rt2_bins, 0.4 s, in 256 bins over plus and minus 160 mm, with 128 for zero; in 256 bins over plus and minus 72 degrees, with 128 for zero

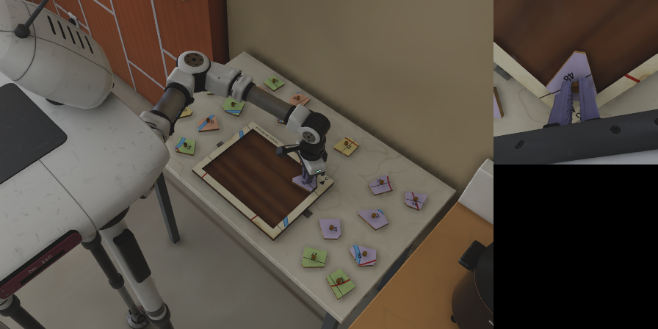R 682 -178 37, 0 -1 -100, 47 88 -1, 11. Base. Camera -13 -636 1223, 41 42 -81, 71 -71 -1

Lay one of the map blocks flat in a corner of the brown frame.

0 129 127 124 128 128 128 254 128 128 128
